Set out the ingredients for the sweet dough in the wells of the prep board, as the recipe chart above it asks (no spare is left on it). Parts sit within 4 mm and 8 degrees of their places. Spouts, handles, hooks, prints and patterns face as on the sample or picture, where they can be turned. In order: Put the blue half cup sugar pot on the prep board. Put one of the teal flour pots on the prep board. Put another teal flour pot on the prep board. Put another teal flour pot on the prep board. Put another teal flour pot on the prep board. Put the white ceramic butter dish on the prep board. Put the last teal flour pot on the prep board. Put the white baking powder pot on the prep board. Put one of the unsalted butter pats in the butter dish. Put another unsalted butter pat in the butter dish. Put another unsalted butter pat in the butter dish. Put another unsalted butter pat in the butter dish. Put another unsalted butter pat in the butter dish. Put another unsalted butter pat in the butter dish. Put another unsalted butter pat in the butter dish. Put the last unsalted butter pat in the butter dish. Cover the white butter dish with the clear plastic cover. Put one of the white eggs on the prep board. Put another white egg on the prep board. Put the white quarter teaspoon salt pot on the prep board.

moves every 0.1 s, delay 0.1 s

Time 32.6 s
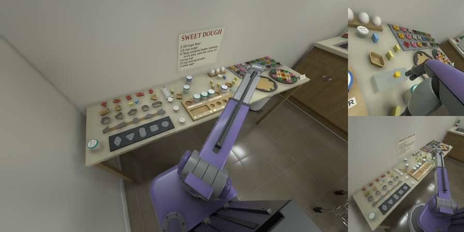C553 R636651440499600499559501580091t515494622i524599620m506600623r491531578l482532570e607603394

R552498504500511499500
R540499503500507499500
R527499502
R513499501
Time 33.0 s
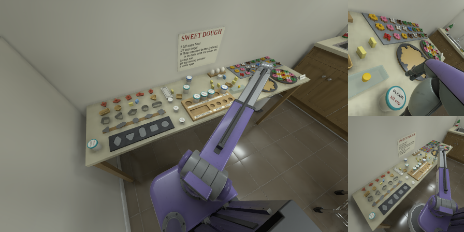C553 R655651442499600499569501572091t515494622i524599620m506600623r491531578l482532570e622603399

R505499499500501500500
R500499499
hold
hold
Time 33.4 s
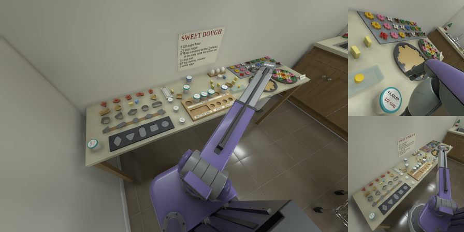C553 R658651442499600499570501571091t515494622i524599620m506600623r491531578l482532570e626603400

hold
hold
R498499500
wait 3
R499506499501501499500t500501500i500498501m500499500
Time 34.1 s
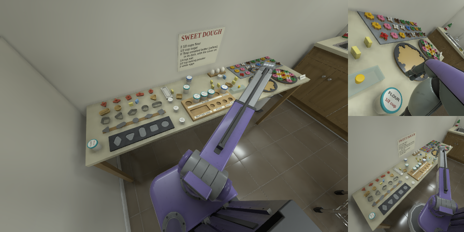C553 R657651442499600499570501571091t515494622i524599620m506600623r491531578l482532570e625603400

R499515499501502499500t500505500i500495501m500496500
R498523499t500508500i500492502m500492500
R499525499500502500500t500510500i500491502m500490500
R499523499500502500500t500511500i500492501m500489500
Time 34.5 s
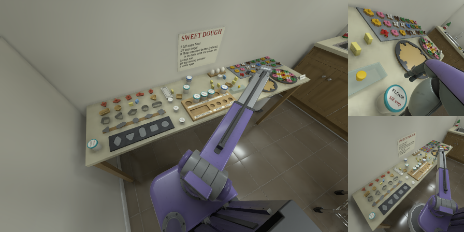C553 R657658442500600500571500570079t515500622i524593622m506595623r491531578l482532570e624608400

R499518500t500511500i500491501m500489500
R499512500t500509500i500490500m500489500
R499508499t500507500i500495500m500495500
Rt500505500i500498500m500496500
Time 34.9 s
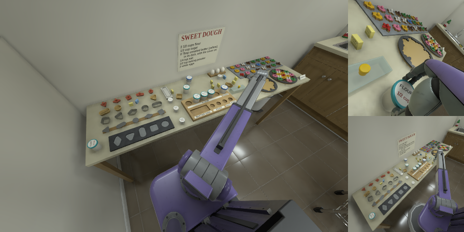C553 R657665442500600500573500569054t515512622i524581623m506581623r491531578l482532570e624615400

Rt500497500i500501500m500498499
R499499500t500502500i499497500m500495499r500499497l501500498
Rt501509499i499494500m500492498r500499496l502499496
Rt501511499i499494500r500499496
